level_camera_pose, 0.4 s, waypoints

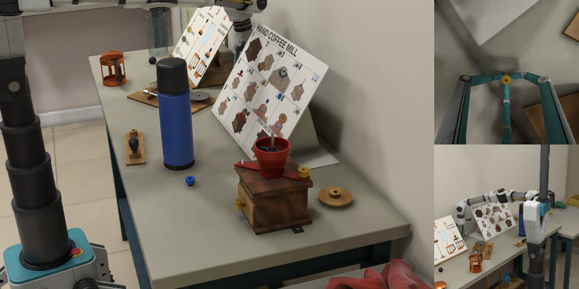R 101 714 1808, 18 98 -3, -71 15 68, 18, tips 0 -16 198, 13 8 199, -14 8 199. Base. Camera 733, -2 46 89, 100 4 0
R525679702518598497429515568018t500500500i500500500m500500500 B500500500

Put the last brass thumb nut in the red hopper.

R522671701518598497429515568003t500516494i477486489m524486490
